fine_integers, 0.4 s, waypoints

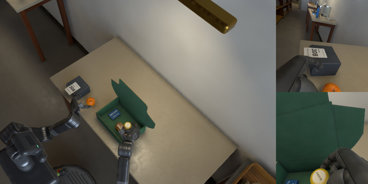R 573 -68 123, 16 75 -64, 98 -21 -1, 26, tips 15 18 124, 15 73 126, 6 45 63, -10 43 56, -22 42 51. L 468 255 91, 76 9 -64, 11 -99 0, 89, tips 15 5 124, 24 -99 125, 6 -99 125, -10 -40 66, -22 -39 60. Base. Camera 169 -503 1568, 36 35 -86, 75 -65 6
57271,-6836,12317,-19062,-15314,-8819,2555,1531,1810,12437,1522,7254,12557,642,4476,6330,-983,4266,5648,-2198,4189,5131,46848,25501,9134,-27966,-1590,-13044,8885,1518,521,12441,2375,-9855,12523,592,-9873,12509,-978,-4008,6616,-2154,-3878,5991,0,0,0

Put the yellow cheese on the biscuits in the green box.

59755,7040,9507,-17312,-16791,-8025,1041,1602,3054,12225,1687,6067,12261,641,4428,6400,-991,4283,5634,-2164,4179,5147,46868,25585,9112,-27966,-1578,-13056,8903,1516,538,12436,2372,-9860,12561,595,-9868,12553,-1016,-4049,6572,-2115,-3872,5929,1,2,0
